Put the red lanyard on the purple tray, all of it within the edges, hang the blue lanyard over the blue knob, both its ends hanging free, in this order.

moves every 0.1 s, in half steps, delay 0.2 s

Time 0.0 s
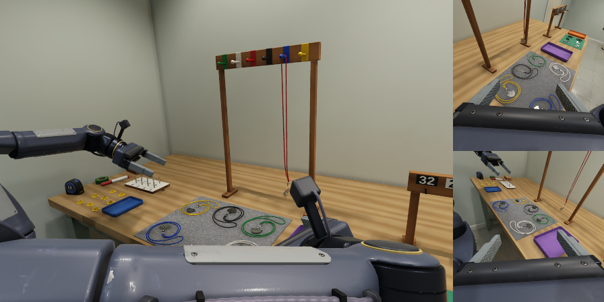C515 R515561349476536590591475534110e454524283 L441562455588547491492497400110e347524395

hold
R500496500 L500496500
R500490500e500492500 L500490500e500492500
R499482499e500482500 L499484499e500482500
R499474499e500472500 L499476499e500472500
R499468499e500466500 L499466499e500466500
R500460500e500460500 L500458500e500460500
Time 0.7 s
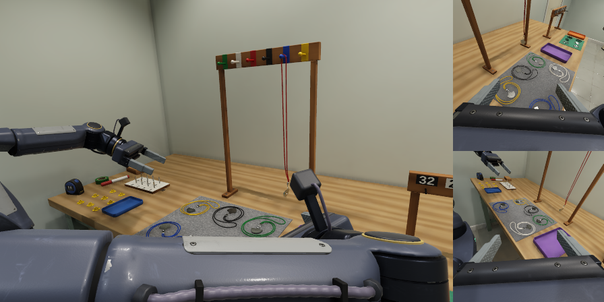C515 R515557349476536590591475534110e454521283 L441558455588547491492497400110e347521395

R499454499e499458499 L499452501e500458500
R499444499e499458499 L497446500e499456499
R497448500e499458499 L499450499e499458499
R499456501e500458500 L499456499e500458500
R500456500e500458500 L500456500e500458500
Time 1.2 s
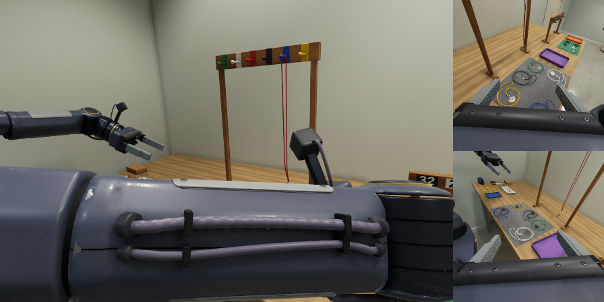C515 R515545349476536590591475534110e453510283 L441545455588547491492497400110e347510395

R500458500e500458500 L500458500e500458500
R499458499e500460500 L499458499e500460500
R499460499e500458500 L499460499e500458500
R499458499e500458500 L499458499e500458500
R499458501e500456500 L500458500e500456500
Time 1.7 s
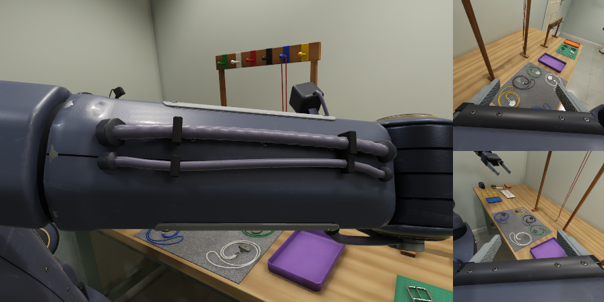C515 R515533349476536590591475534110e453499283 L441534455588547491492497400110e347499395

R500456500e500458500 L499456499e500458500
R499456499e500458500 L499456499e500458500
R499458499e500458500 L499458499e500458500
R499456499e500458500 L500458500e500458500
R499456499e500458500 L499458501e500458500
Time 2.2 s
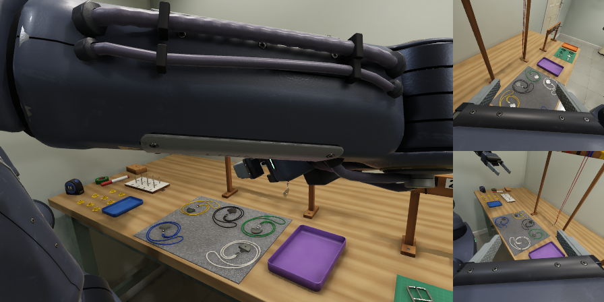C515 R515522349476536590591475534110e453487283 L441523455588547491492497400110e347487395

R499458499e500458500 L497458500e500458500
R499460501e500458500 L499458499e500458500
R499456501e500456500 L500454500e500458500
R499458499e500456500 L500458500e500456500
R499456499e500456500 L499456499e500456500
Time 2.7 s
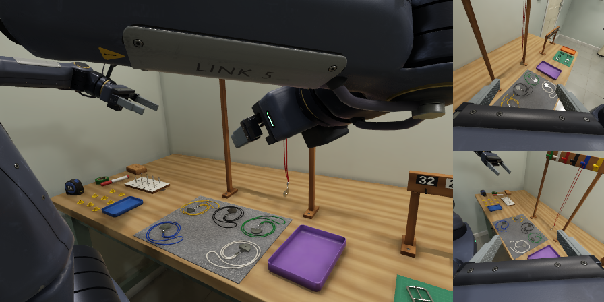C515 R515511349476536590591475534110e453476283 L441512455588547491492497400110e347476395

R499456499e500456500 L499456499e500456500
R500454500e500456500 L499454499e500456500
R499454499e500456500 L499456499e500456500
R499458499e500456500 L499458499e500458500
R499458499e500458500 L500458500e500458500
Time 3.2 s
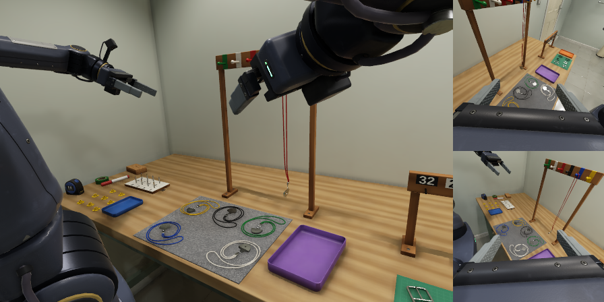C515 R515500349476536590591475534110e453467283 L441501455588547491492497400110e347467395

R500458500e500458500 L500456500e500458500
R500456500e500456500 L499456499e500456500
R499462499e501456501 L497462500e500456500
R497470500e501458501 L497470500e501458501
R499478499e501470501 L500478500e501470501
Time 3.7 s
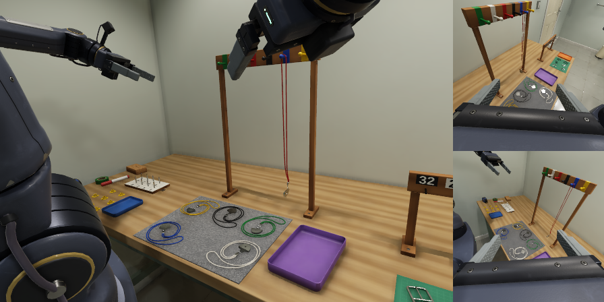C515 R515488349476536590591475534110e454453283 L441489455588547491492497400110e347453395

R500486500e501484501 L500486500e500484500
hold
hold
L499498499
hold
hold
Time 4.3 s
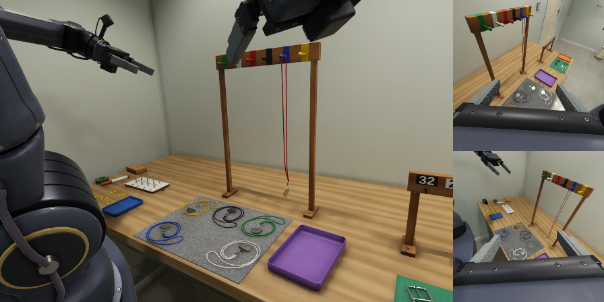C515 R515486349476536590591475534110e454449283 L441486455588547491492497400110e347449395

B500502500
B503512500
R497498500 B506527501
B508538501
B508540501
B507532501
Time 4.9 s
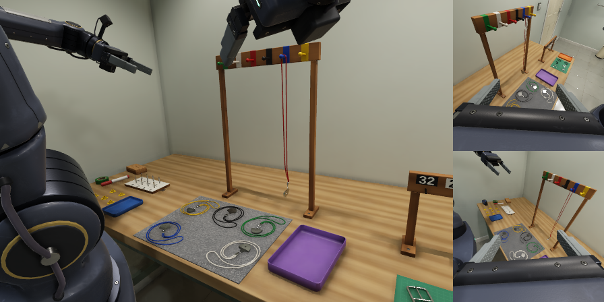C515 R512486355476536590591475534110e451449288 L437486461588547492492497400110e344449400

B504516500
hold
hold
hold
hold
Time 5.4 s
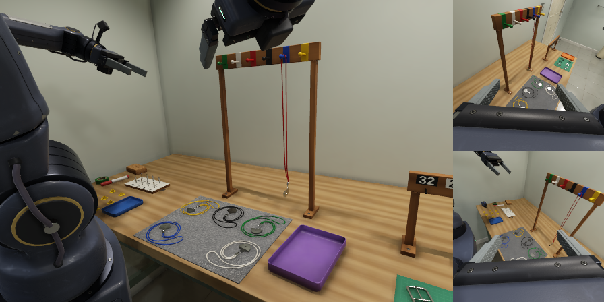C515 R506486365476536590591475534110e444449299 L431486471588547491492497400110e337449411

hold
hold
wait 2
R501498501
R507496510501502499500
R514494523503504494500
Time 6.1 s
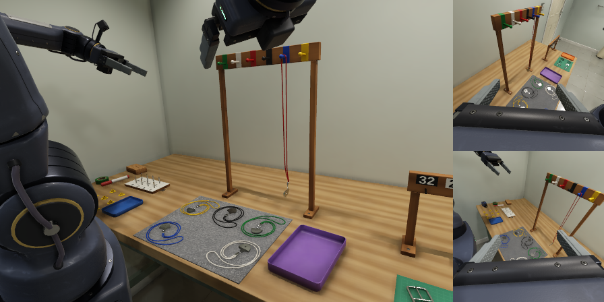C515 R506485365476536590591475534110e444449299 L431486471588547492492497400110e337449411

R524490535504508490500
R532484547506510489500
R539480557509514489500
R548476568510516487500
R551472577511518486500e521494521
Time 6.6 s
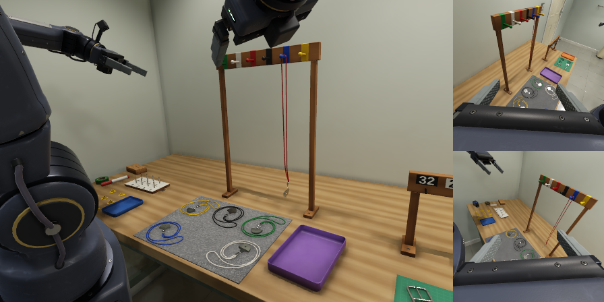C515 R512483374484534592591468528110e447448301 L431486471588547492492497400110e337449411

R555468584514522486500e522494526
R559464591516526487500
R558460592517528489500
R555458595518530493500
R555462592518532496500
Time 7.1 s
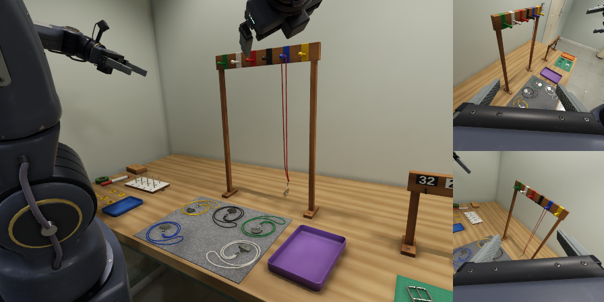C515 R526475396505524597589456506110e454447307 L431486471588547492492497400110e337449411

R552468587517532500500
R545474579517534506500
R539482574514536511500e537506523
R534494568510536516500e539508523
R532506558507536521500e541510524
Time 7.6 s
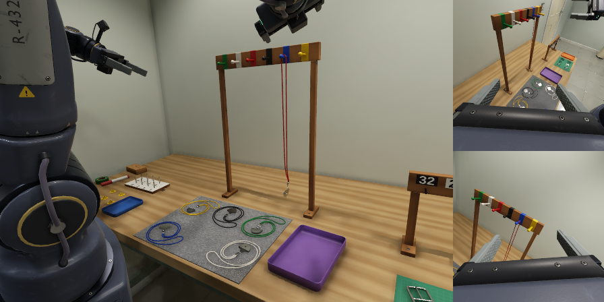C515 R540467420533510594587458474110e464448314 L431486471588547492492497400110e337449411

R518518555504534527500e539512526
R511530542500532528500e537512526
R500538534496528530500e535512524
R489548528491524531500e534512523
R479552521490522532500e532512521
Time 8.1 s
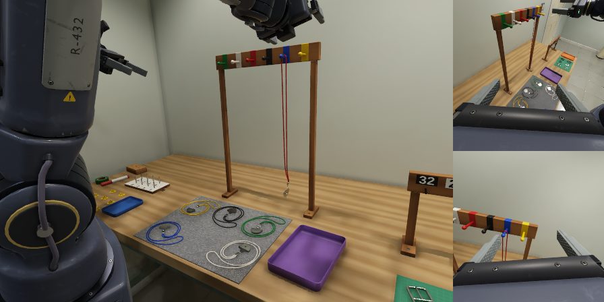C515 R546470433555515582583475450110e472450319 L431486471588547492492497400110e337449411

R472554517487518532500e530514521
R466554511486514531500e527514519
R462550507484510527500e524514516
R462544501483508525500e523512514
R465536498486506523500e518510513
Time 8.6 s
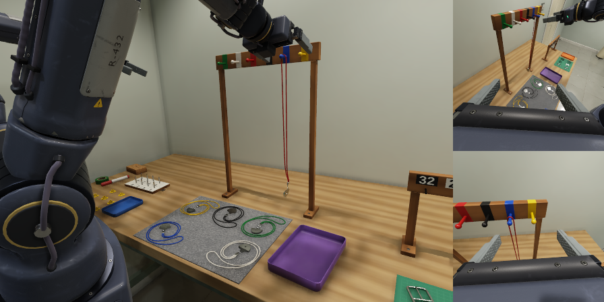C515 R539486440560543568576494436110e481454326 L431486471588547492492497400110e337449411

R466530497489504520500e516508510
R472524497491502514500e511508509
R480516497493502510500e510506507
R487508499494500506500
hold
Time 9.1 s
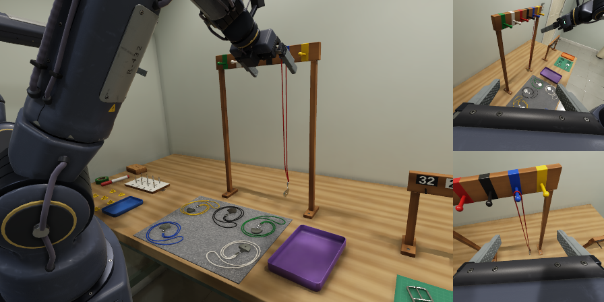C515 R532494440554559560574500433110e484456328 L431486471588547492492497400110e337449411

hold
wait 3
R499496496
hold
hold
hold
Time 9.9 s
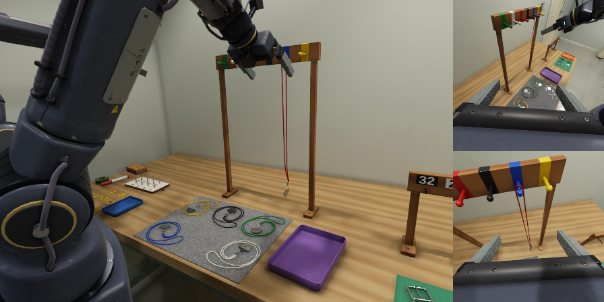C515 R530495440553562558574500433110e485456328 L431486471588547492492497400110e337449411

R501500504500500500463
R507500513500500500460
R517500526500500500460
R524502535500500500460
R527502541500500500460
R527502541501500499466
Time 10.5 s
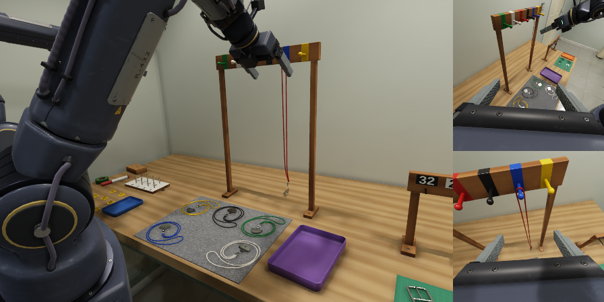C515 R532495442553562558574500433090e487458331 L431486471588547492492497400110e337449411

R525500540
R524500535
R520498531
R517498526
R513498518
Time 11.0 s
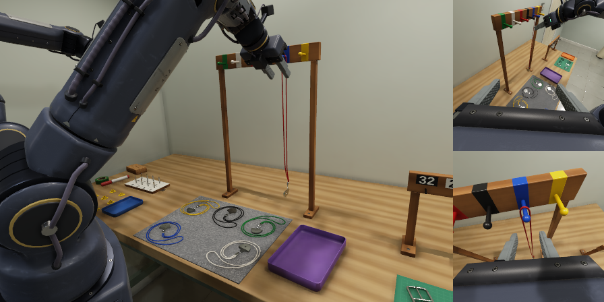C515 R540496455553562558574500433042e494465344 L431486471588547492492497400110e337449411

R510498510
hold
R499498499
R499498499500500500460
R499498499500500500460
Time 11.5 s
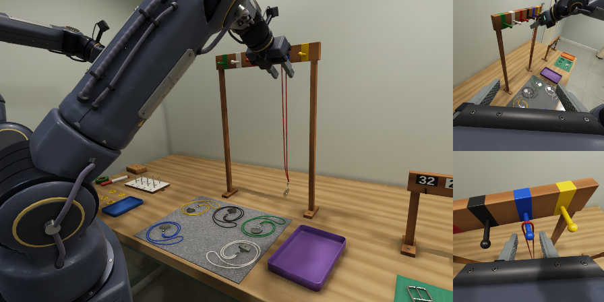C515 R543496458553562559574500433042e495466347 L431486471588547492492497400110e337449411

R499500499500500500460
R497500497500500500467
hold
hold
hold
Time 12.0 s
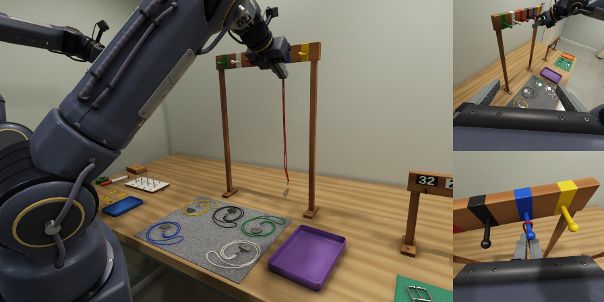C515 R543496458553562558574500433003e495467348 L431486471588547492492497400110e337449411

hold
hold
hold
hold
R499494499
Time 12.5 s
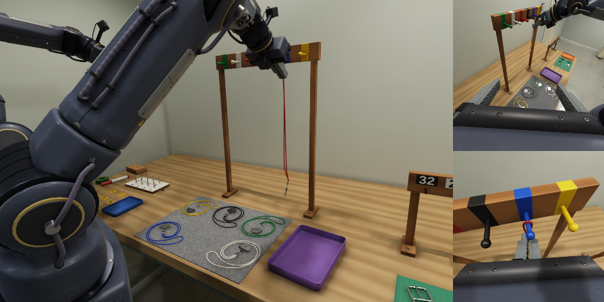C515 R543496458553562558574500433002e495466348 L431486471588547492492497400110e337449411

R499490496
R494486491
R490484484
R483488477
R480490472
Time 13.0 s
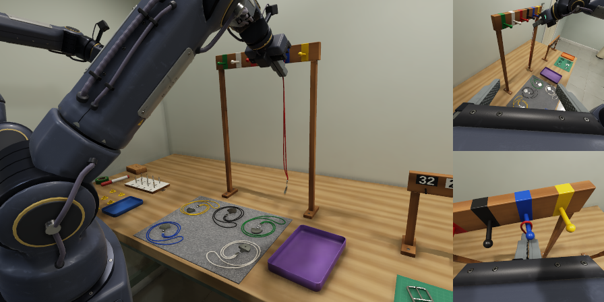C515 R542494457553562558574500433002e494465346 L431486471588547492492497400110e337449411

R476492465
R475494460
R476494465
R483496474
R489496486
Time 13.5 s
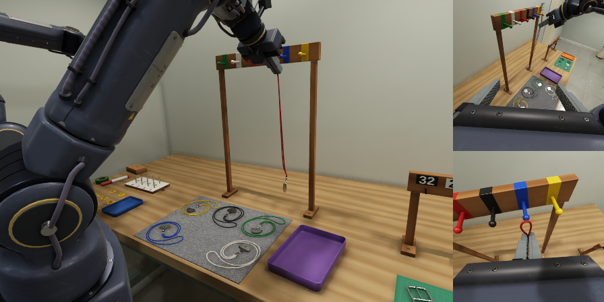C515 R536493449553561558574500433002e491461339 L431486471588547492492497400110e337449411

hold
hold
hold
hold
hold
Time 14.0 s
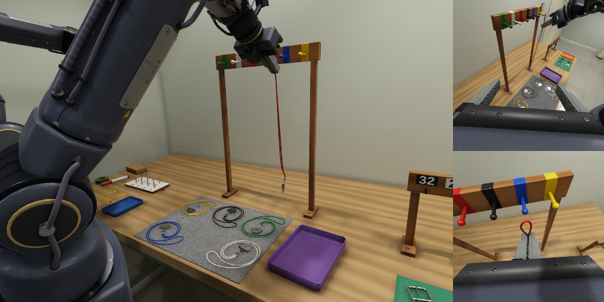C515 R535492447553562558574500433002e489460336 L431486471588547492492497400110e337449411

hold
hold
hold
hold
hold
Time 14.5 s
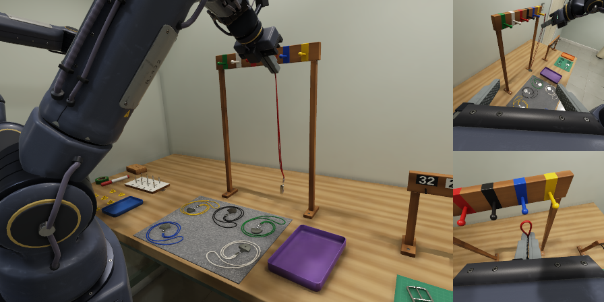C515 R535492447553562558574500433002e489460336 L431486471588547492492497400110e337449411

hold
hold
hold
hold
hold
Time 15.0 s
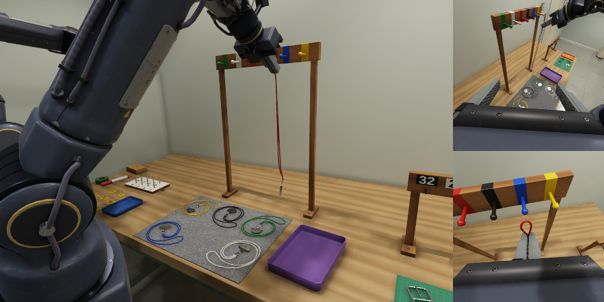C515 R535492447553562558574500433002e489460336 L431486471588547492492497400110e337449411

hold
hold
hold
hold
hold
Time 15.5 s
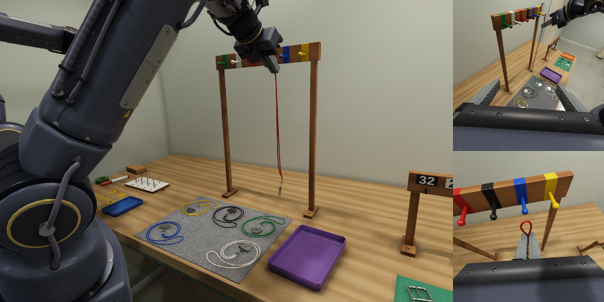C515 R535492447553562558574500433002e489460336 L431486471588547492492497400110e337449411

hold
hold
hold
hold
hold
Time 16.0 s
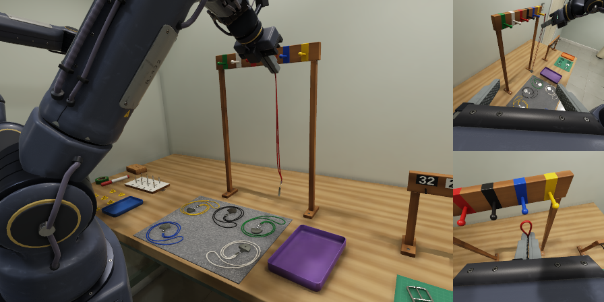C515 R535492447553562558574500433002e489460336 L431486471588547492492497400110e337449411

hold
hold
hold
hold
hold
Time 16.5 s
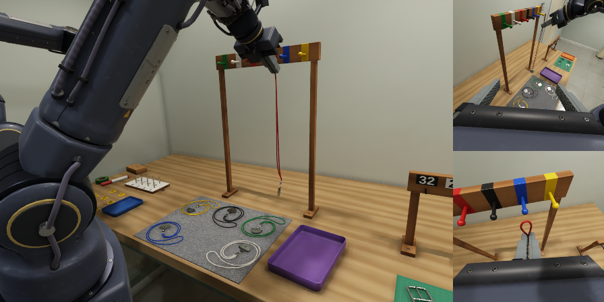C515 R535492447553562558574500433002e489460336 L431486471588547492492497400110e337449411

hold
hold
R499490496500498500500
R501478493499496501500
R503460486497492503500
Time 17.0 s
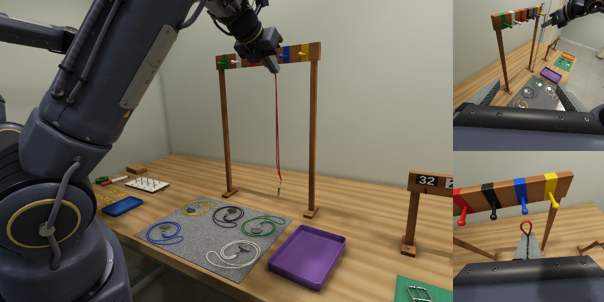C515 R535492447553562558574500433002e489460336 L431486471588547492492497400110e337449411

R503448480496488501500
R506446472496484501500
R510458465494482503500
R513474456494482503500
R513488451494482503500
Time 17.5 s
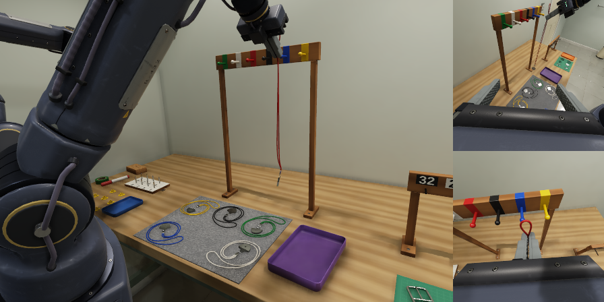C515 R537480441544565562582499442002e490460332 L431486471588547492492497400110e337449411

R514496446494482503500
R514498446493480504500
R514500446492480503500
R516502448492482503500
R516504448493482504500
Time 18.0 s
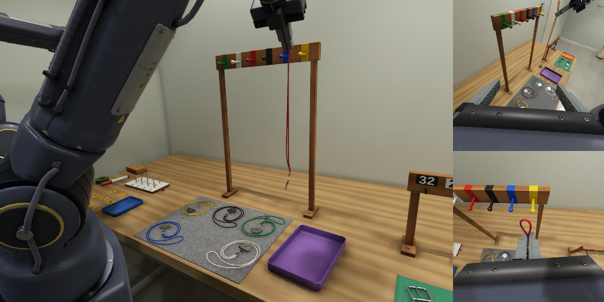C515 R540479429533569564590498456002e491461324 L431486471588547492492497400110e337449411

R514508449493482504500
R512522455494482503500
R507540465494482503500
R504562473493482504500
R502580479492482503500e535540476
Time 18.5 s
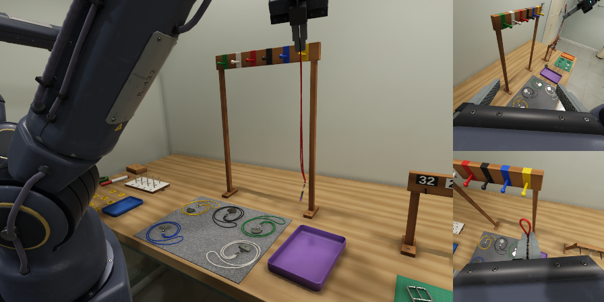C515 R544483417521574564596498471002e493463317 L431486471588547492492497400110e337449411

R503592483493482501500e540548475
R506592486494484503500
R511588489494492503500
R521588490494498503500
R533582490496506501500
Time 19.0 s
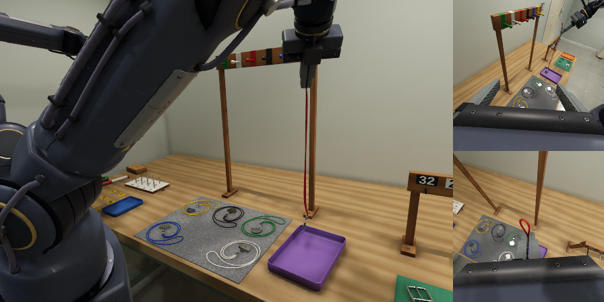C515 R546505412509578562599500486002e500473311 L431486471588547492492497400110e337449411

R537580489496512501500
R523572480497516500500
R504568470497516500500
R482564456497516500500
R465560447497514500500
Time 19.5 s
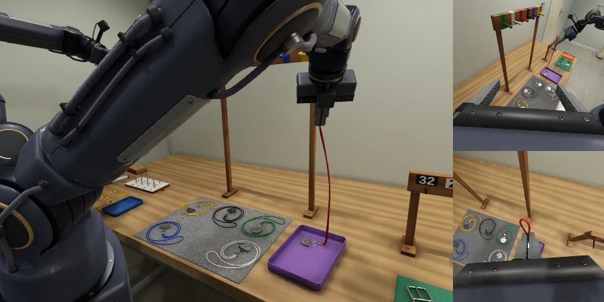C515 R553529408514581558597500476002e504479307 L431486471588547492492497400110e337449411

R452560440497514500500
R449558440499512501500
R448558442499512501500
R449556443497512503500
R449558440496514501500
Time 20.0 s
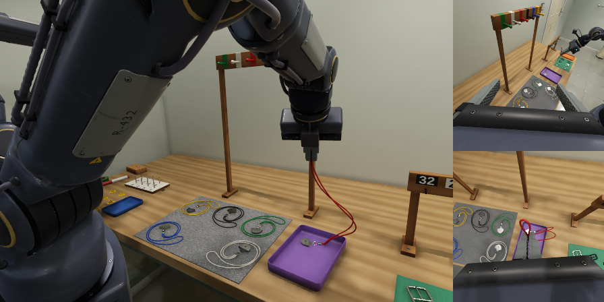C515 R542545393521581554593500464002e493473297 L431486471588547492492497400110e337449411

R449560440497514500500
R451556450499514501500
R456558462497514503500
R470558490496512501500
R482558518497512500500e524484572
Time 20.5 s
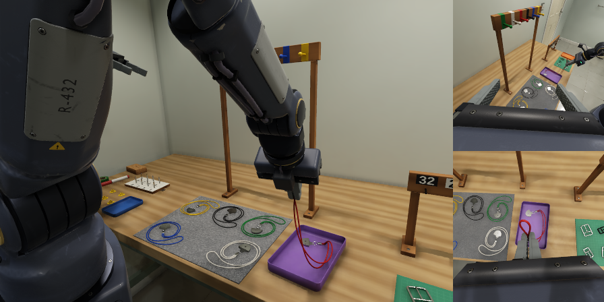C515 R530561380526583549588500453002e484465296 L431486471588547492492497400110e337449411

R491550540499512501500e538496581
R498544549499512501500e545510574
R507544555499512501500
R514550559499512501500
R525556562497514500500e572566550
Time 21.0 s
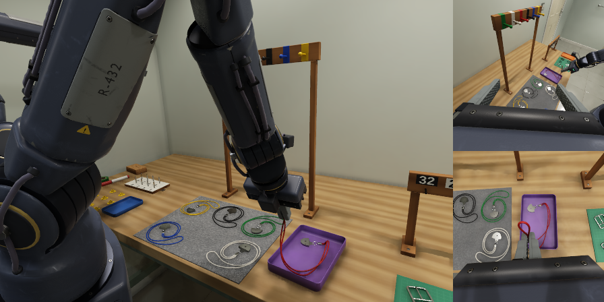C515 R528575390530584545583500444002e495466315 L431486471588547492492497400110e337449411

R535556561499514499500e565568554
R541558553500514500500e556570548
R539560537499516501500e548568537
R534562520499516501500
R527558502499514501500
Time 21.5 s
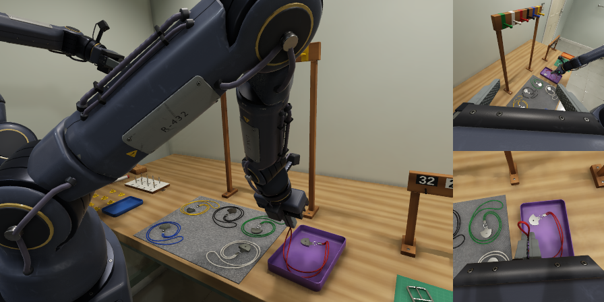C515 R536589404533585540576500435002e509480325 L431486471588547492492497400110e337449411

R518552490499512501500
R509534486500508500500
R503518489500506500500
R500506494
hold
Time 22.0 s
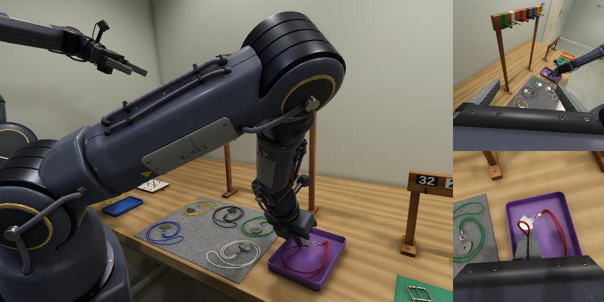C515 R541602404536586535569500428002e516494329 L431486471588547492492497400110e337449411

hold
hold
R499498499500500500534
hold
hold
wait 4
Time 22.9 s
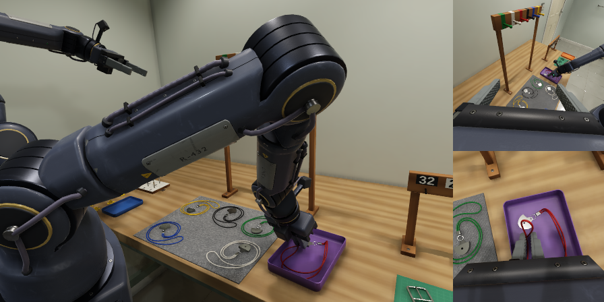C515 R542603404537586535568500427023e517495329 L431486471588547492492497400110e337449411

hold
R497494497
R496486496
R494472494
R492454491
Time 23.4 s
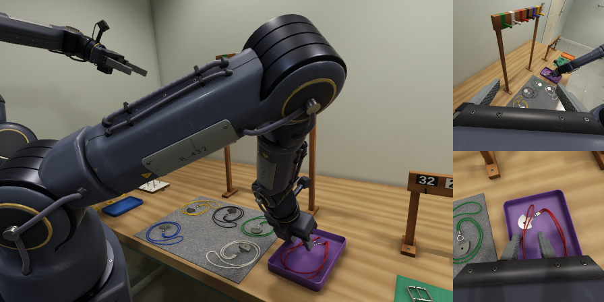C515 R541602403537586535568500427036e516494329 L431486471588547492492497400110e337449411

R482444493500500500503
R462446496499500501500
R441458503497502503507
R419474507494504506500
R401488514494504506506
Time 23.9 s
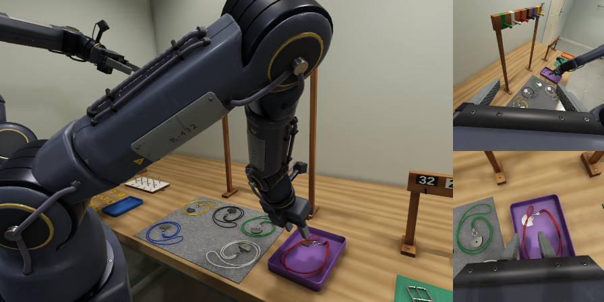C515 R536590402536587534568500427036e510482328 L431486471588547492492497400110e337449411

R394498515494504506500
R390502516494504508504e503506542
R390502516494504508500e503510551
R390502516493504507505e500510559
R387502516493506507500
